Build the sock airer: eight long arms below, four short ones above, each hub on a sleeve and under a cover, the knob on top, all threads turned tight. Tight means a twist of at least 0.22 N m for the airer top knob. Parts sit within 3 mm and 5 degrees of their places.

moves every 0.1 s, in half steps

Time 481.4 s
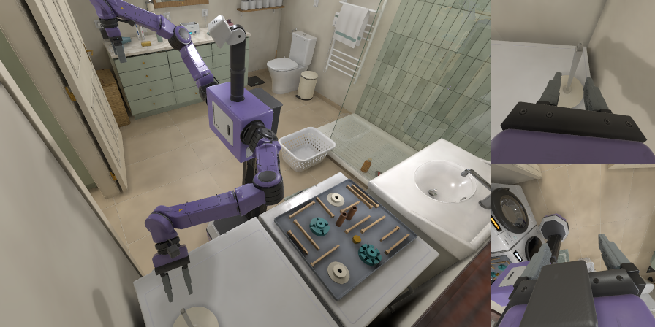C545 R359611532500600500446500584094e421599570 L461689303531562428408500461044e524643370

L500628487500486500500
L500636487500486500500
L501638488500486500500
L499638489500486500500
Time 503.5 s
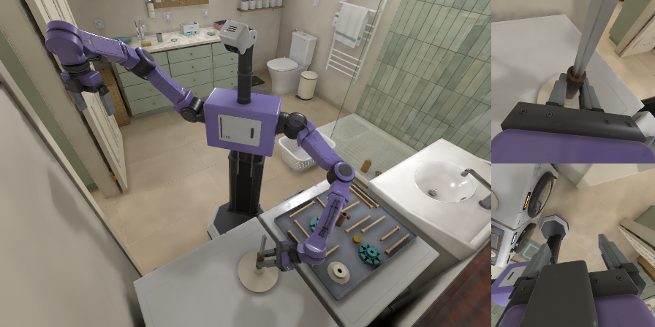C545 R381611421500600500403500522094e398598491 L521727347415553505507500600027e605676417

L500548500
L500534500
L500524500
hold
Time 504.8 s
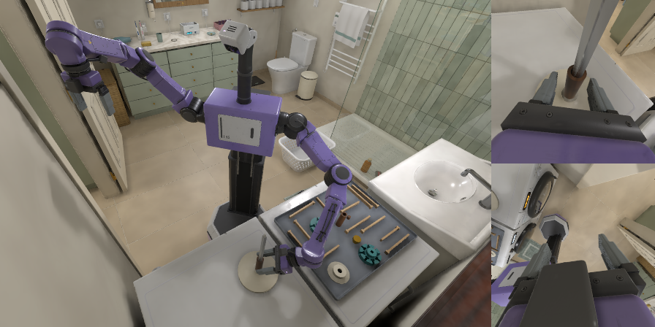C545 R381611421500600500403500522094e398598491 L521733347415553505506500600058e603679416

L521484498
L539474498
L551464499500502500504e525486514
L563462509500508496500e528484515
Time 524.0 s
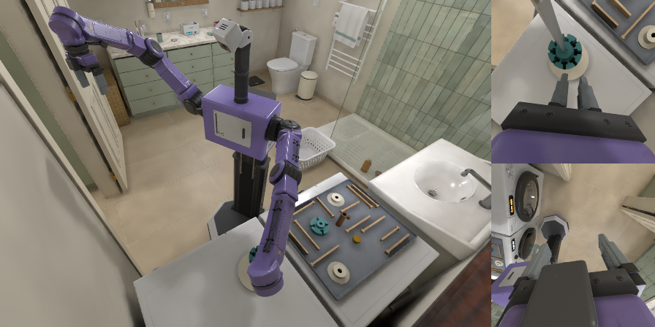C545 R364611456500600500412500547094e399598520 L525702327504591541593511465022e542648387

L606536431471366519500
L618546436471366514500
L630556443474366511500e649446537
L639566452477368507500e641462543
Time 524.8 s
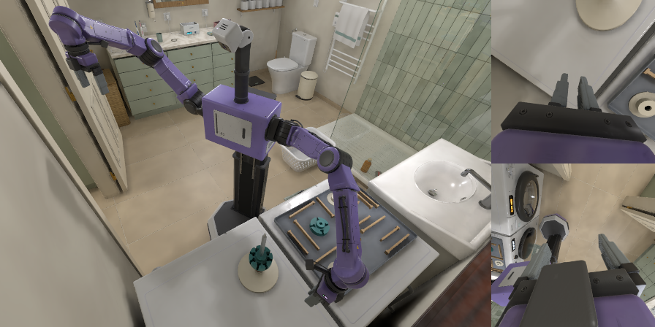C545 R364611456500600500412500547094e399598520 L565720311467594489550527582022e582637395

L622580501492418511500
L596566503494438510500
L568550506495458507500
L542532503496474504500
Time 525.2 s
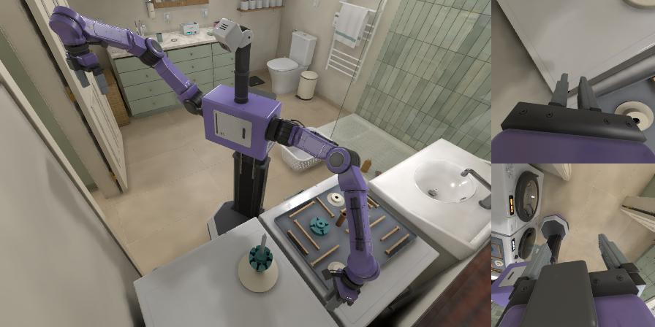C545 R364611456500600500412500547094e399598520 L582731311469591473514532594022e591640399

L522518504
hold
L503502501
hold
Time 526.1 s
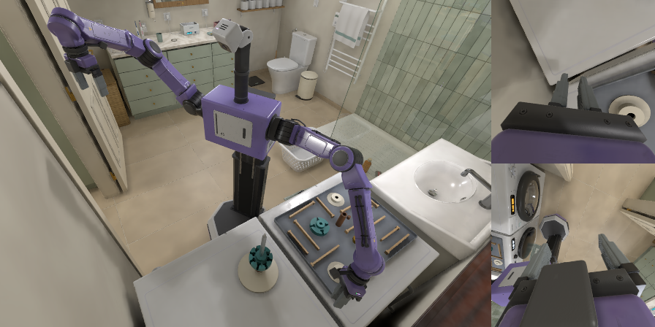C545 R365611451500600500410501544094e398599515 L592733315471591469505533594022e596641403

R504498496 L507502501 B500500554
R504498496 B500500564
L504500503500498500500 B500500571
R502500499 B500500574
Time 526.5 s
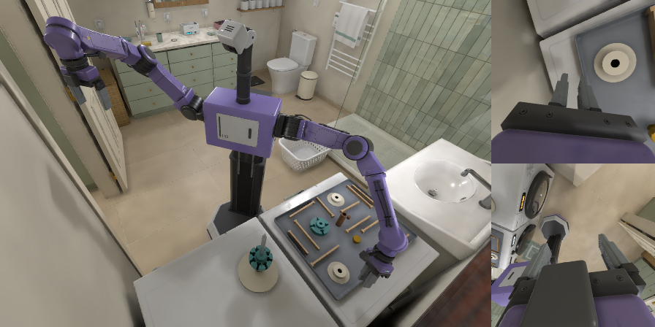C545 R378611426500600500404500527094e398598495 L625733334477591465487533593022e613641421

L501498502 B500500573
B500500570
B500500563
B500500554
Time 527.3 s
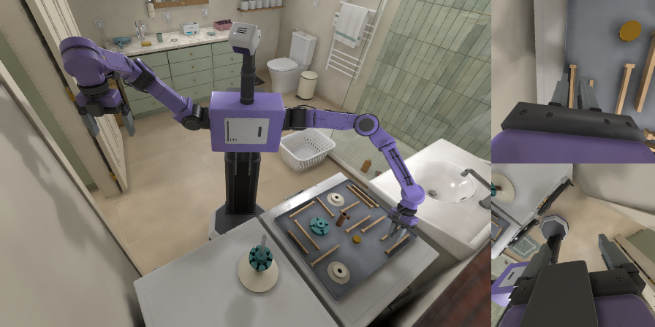C545 R407611391500600500400500497094e405598464 L670733377489591459460533585022e632640457

L496498496
hold
hold
hold
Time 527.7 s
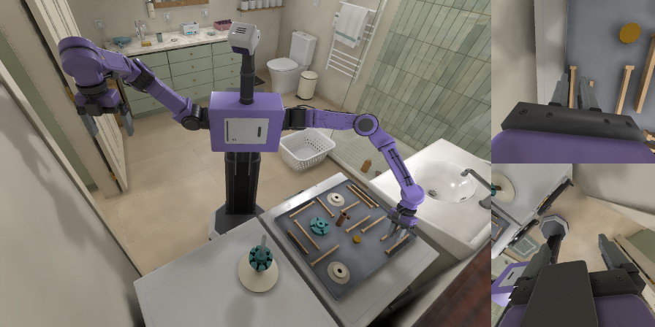C545 R406611392500600500400500497094e405598464 L669733376489591459460533585022e632640456

L506506504498496501500
L513512509498492501500
L525524519497486504500
L534532523496484504500
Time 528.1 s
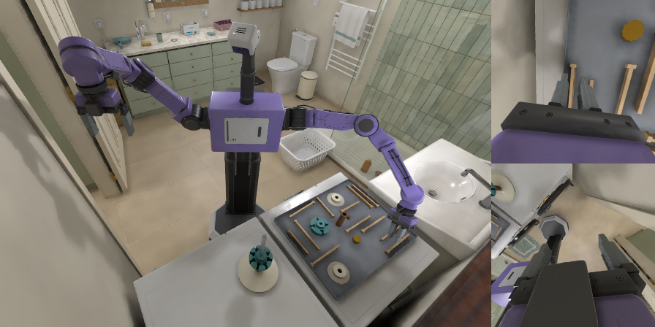C545 R406611392500600500400500497094e405598464 L671734377490590458457534584022e632642457

L533536521497486504500
L528532515497490504500
L518520509498494501500
L509510504
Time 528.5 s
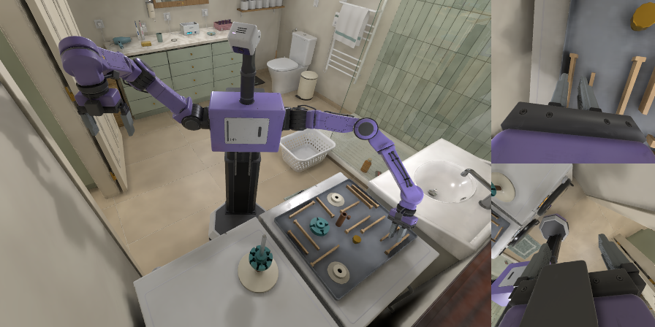C545 R406611392500600500400500497094e405598464 L675739379490589456451534580022e634646457

hold
hold
hold
hold
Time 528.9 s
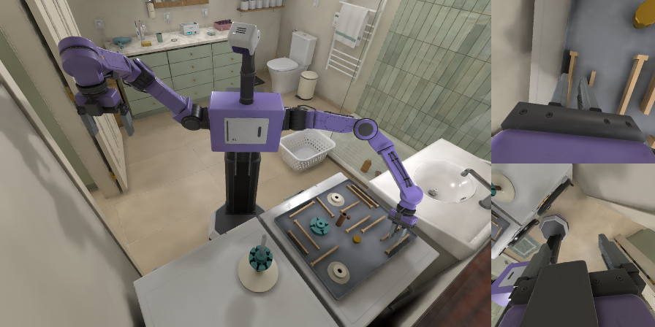C545 R406611392500600500400500497094e405598464 L676740380491589456450534580022e634646458

L503510496
L505520493500498500500
L506528490
L509532491
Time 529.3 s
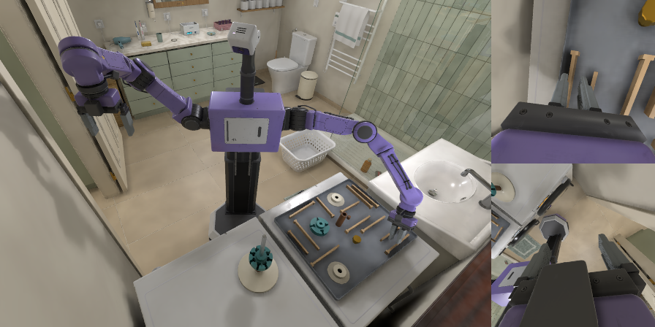C545 R406611392500600500400500497094e405598464 L677743379491589456450534579022e633649456

L507530492
L507528492
L504522494
L504518494500500500500
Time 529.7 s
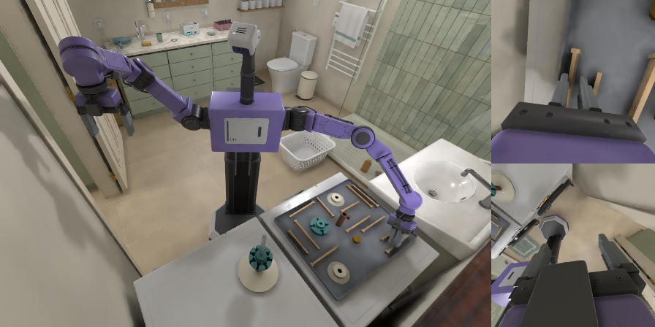C545 R406611392500600500400500497094e405598464 L678747378491589456450534579022e632654453

hold
hold
L500502500
hold
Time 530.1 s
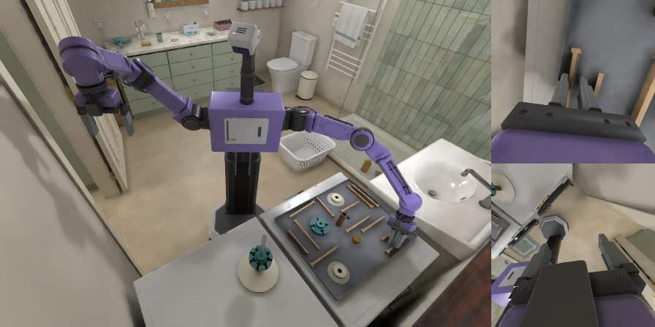C545 R406611392500600500400500497094e405598464 L678748377491589456450534579022e632656452

L500500500500500500478
L500500500
hold
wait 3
L497490504
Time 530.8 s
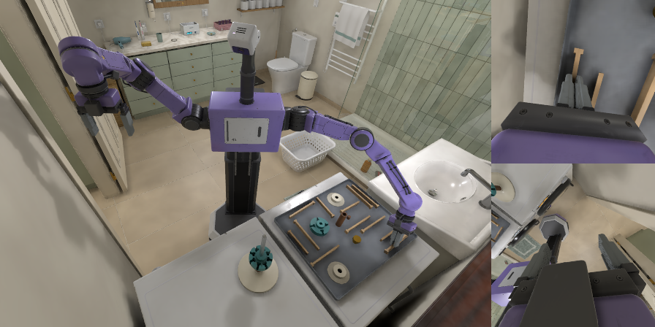C545 R406611392500600500400500497094e405598464 L678748377491589456450534579007e632656452

L495476507
L491452513
L485434519
L469420518504502503500
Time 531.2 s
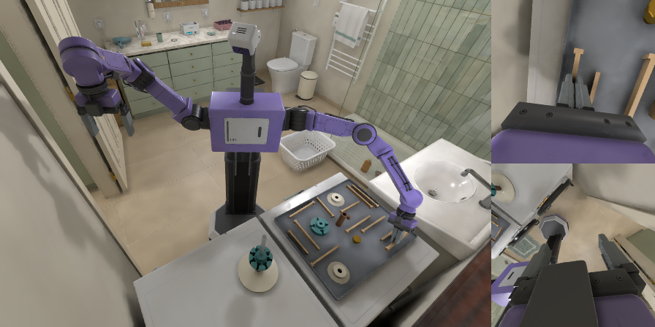C545 R406611392500600500400500497094e405598464 L677742379492589456450534579007e633649456

L450410512504506504500
L424402505511510508500
L403396500513514509500
L395404497516516510500
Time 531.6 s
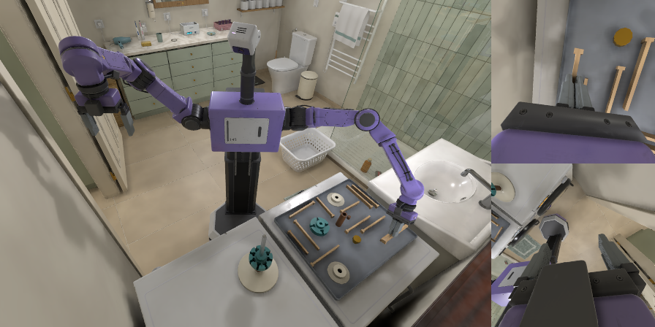C545 R406611392500600500400500497094e405598464 L667728380487591460452530582007e632635460

L400416497516516510500e470424502
L420438498514514506500e474446497
L444458499512510505500
L466476499
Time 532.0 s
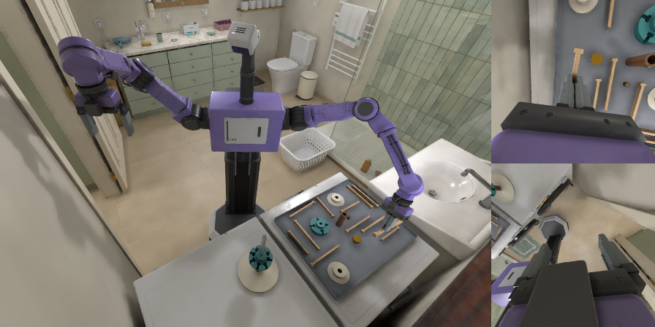C545 R405611392500600500400500497094e405598464 L653717379481593468458522588007e628625460

hold
hold
hold
hold
hold
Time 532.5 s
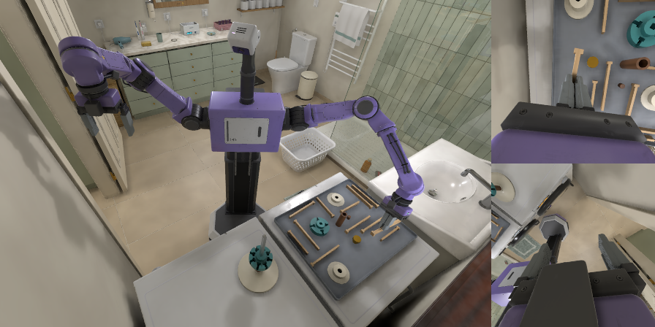C545 R406611392500600500400500497094e405598464 L651716379480593469458520589007e627623460

B500500497
B500500487
B500500472
R496500502 L496500497 B500500457
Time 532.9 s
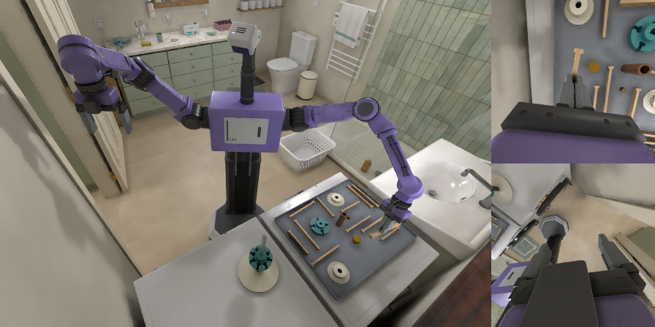C545 R402611396500600500400500501094e403598468 L647716374478593470462520590007e625623456

B500500444
R493502504 L495498498 B500500435
B500500429
R497500504 L497498499 B500500427
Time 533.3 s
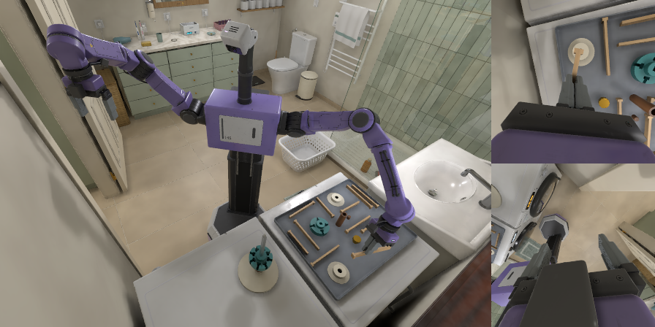C545 R383611417500600500402500519094e399598488 L620716350474593475479520596007e614623434

L500500500500502500500 B500500427
L500500500 B500500430
B500500436
B500500446
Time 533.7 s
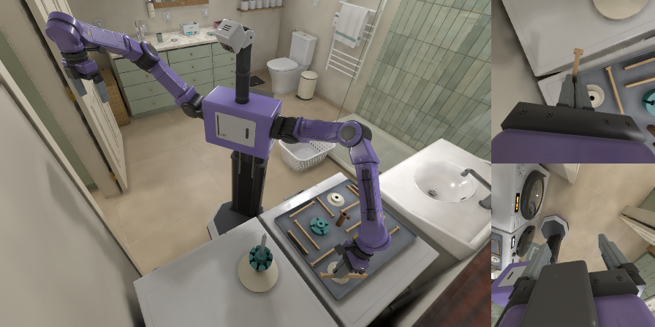C545 R368611445500600500408500539094e398598511 L586716329469593481500520598007e598624413

R502500499 B500500459
L503500501 B500500472
R504498496 L505500502 B500500487
L507500501
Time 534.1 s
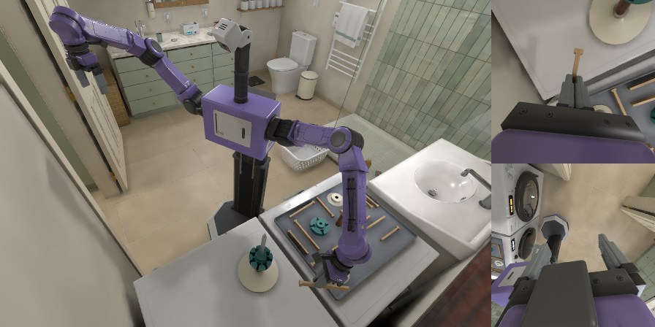C545 R363611457500600500412501548094e399599520 L569715323467593484509520598007e589623405

hold
L503500501500498500500
R500500500
hold
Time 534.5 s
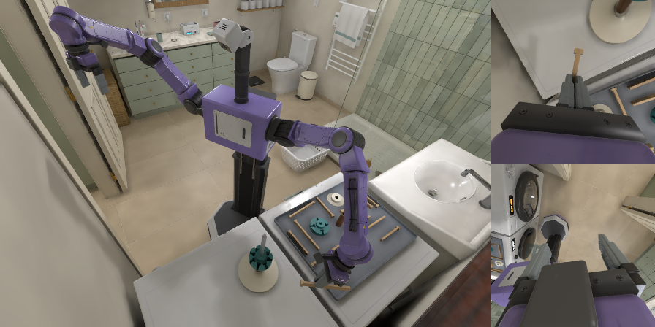C545 R364611456500600500412500547094e399598520 L571716323467593484508520598007e590623405

hold
hold
hold
L493496504502502499500
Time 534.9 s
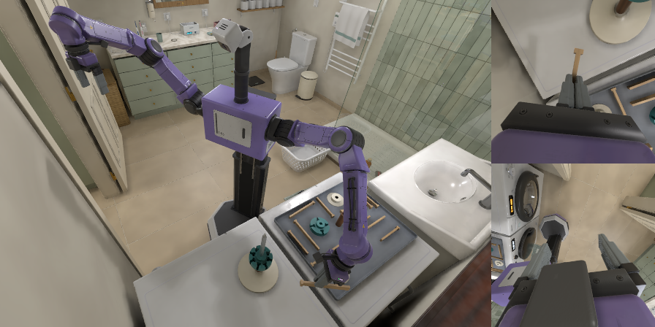C545 R364611456500600500412500547094e399598520 L571716323467593483508520598007e590623405

L484488508504504500500
L464476518506508499500
L446466530511512499500
L421456544515518499500
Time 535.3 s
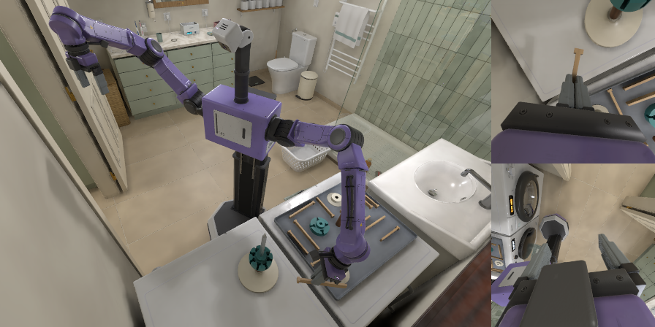C545 R364611456500600500412500547094e399598520 L566713325467594487511517598007e588621406

L405452555519522497500
L397460563522526495500
L402470563522526495500e457470499
L419490557518524495500
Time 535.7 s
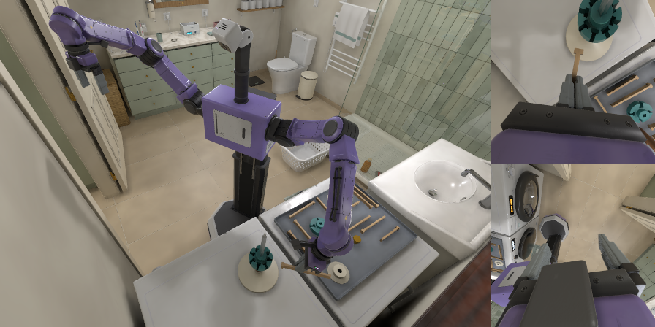C545 R364611457500600500412500547094e399598520 L552706334469595501524507597007e581614406

L438506545514518497500
L462518531510514497500
L479522517
L491518509
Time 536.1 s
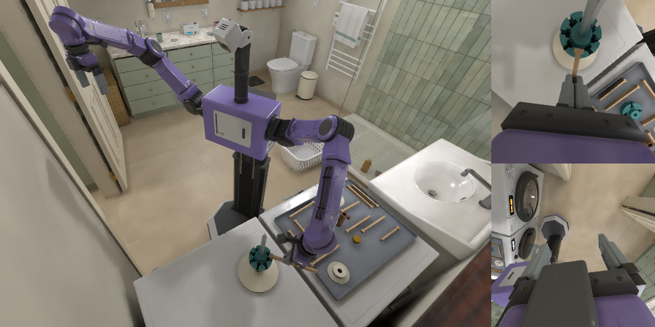C545 R364611456500600500412500547094e399598520 L544708340471595509532500595007e577613405

hold
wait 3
L500500500
hold
hold
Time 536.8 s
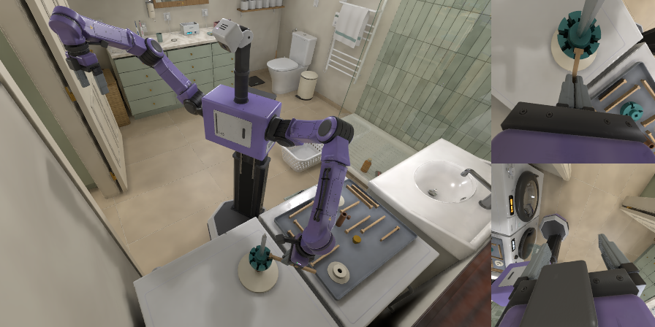C545 R364611456500600500412500547094e399598520 L543709340471595510533500595007e577614405

L496506500498500501500
L492510502496500500500
L490518503
L493520504
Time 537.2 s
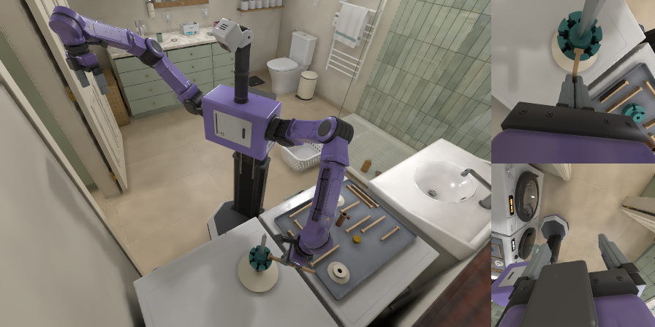C545 R364611456500600500412500547094e399598520 L542711341471595508533502595007e577614405

L496520502497498499500
L498516501
L500514500
L500512500500500500500
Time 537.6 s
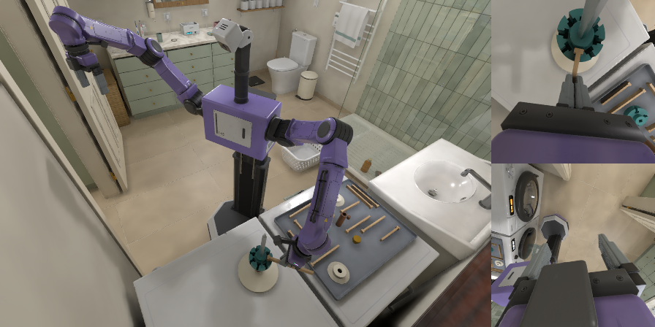C545 R364611456500600500412500547094e399598520 L542714341471595507532502595007e576614404

L500510500
L500508500
hold
hold
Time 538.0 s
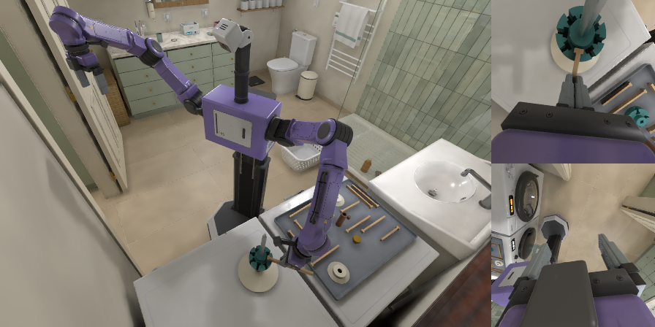C545 R364611456500600500412500547094e399598520 L542715341471595508532502595007e576615403

hold
hold
L500504500
L500508500
L500514500
